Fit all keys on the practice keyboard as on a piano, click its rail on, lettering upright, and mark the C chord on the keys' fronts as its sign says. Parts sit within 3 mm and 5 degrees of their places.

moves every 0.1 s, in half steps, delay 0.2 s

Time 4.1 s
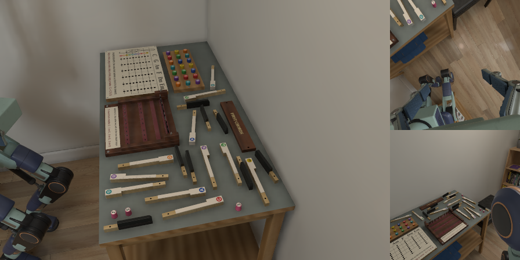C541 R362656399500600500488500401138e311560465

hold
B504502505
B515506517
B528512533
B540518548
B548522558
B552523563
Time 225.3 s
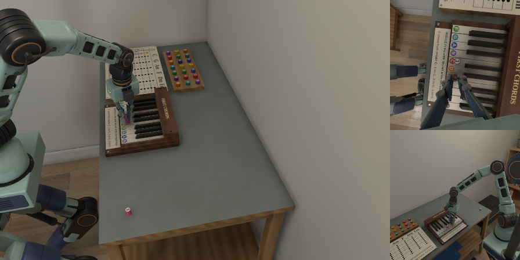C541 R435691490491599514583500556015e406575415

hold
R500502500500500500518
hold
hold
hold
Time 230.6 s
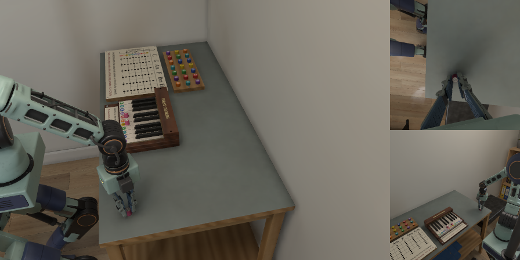C541 R449701397500600500583500556015e383576378

R497448516
R494434536500498502500e468474530
R488438571500496502500e476474541
R485454603500494500500e489474550
R482472623500492500500e503478552
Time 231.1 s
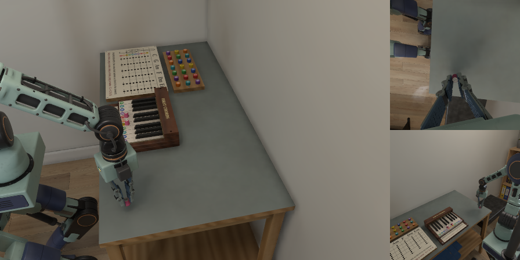C541 R448689403500600500582500557015e376570386

R481488627502492500500
R479498627502494502500
R481500627502494500500
R481500629502494500500
R481502625504494500500
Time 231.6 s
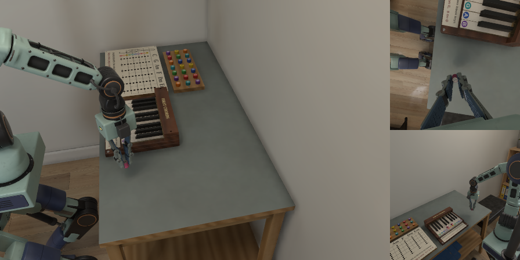C541 R443683436499600499578501562015e381566400

R481504627504492500500
R482506623502492500500
R485508603
R488512581502496500500
R491514548
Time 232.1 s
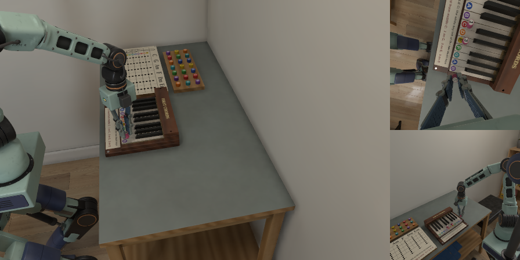C541 R438684470499600500574501567015e395569412

R497516522
R500510506
hold
R500500500
hold
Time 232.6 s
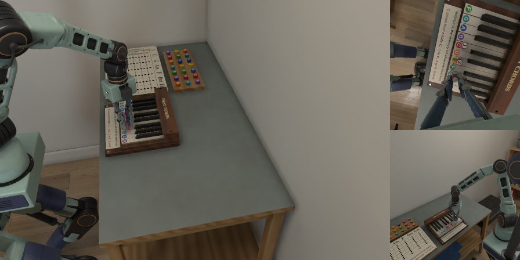C541 R436688480499600500573500568015e399571415

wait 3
R500508498
R500514498502502500500
R502516500
R502514500
R500512500
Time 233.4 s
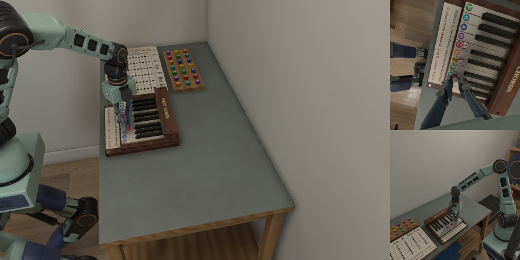C541 R436690480499600501574500568015e401572415

R500508500
R500504500
hold
hold
R500502500500500502518
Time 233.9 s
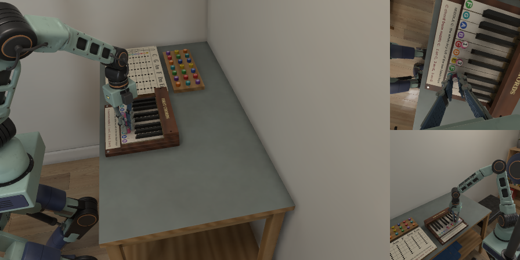C541 R437692480499600501574500567015e402572415

hold
R500500500500500500500
hold
hold
hold
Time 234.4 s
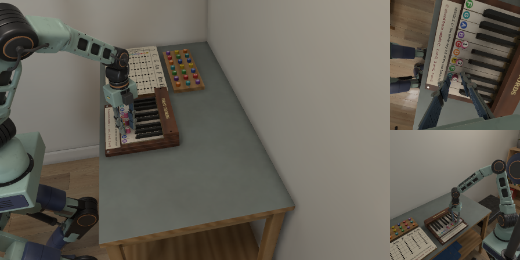C541 R437692479499600501574500568033e402572415

R500494500
R500482500
R500464500
R500444502e471486488
R493426510e464482492
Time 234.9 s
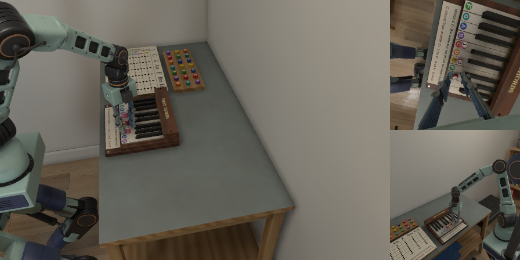C541 R437688480499600501574500567033e399571415

R485416521
R476414535
R470418546
R469430548498500500500
R472444545
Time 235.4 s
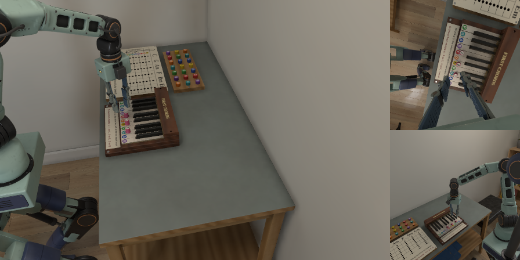C541 R432666487499600501574500567033e388565416

R478462535
R487476521
R493488510
R496496504
hold
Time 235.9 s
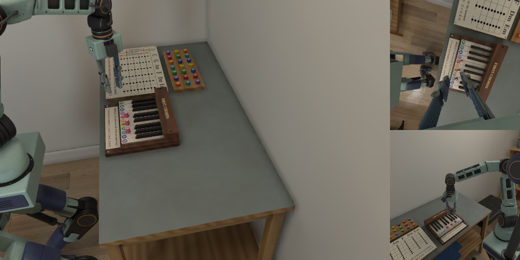C541 R427656494500600500574500567033e386564420

hold
hold
hold
hold
hold
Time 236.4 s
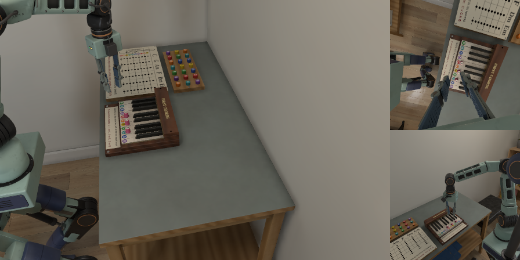C541 R427656495499600500574500567033e386564420

hold
hold
hold
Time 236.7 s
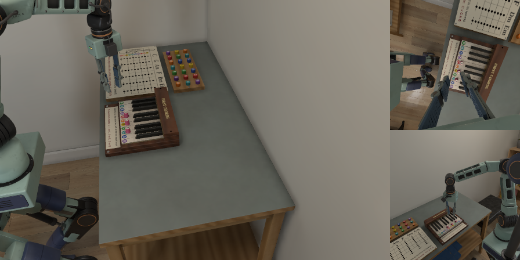C541 R427656495499600500574500567033e386564420

hold
hold
hold
hold
hold
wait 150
done
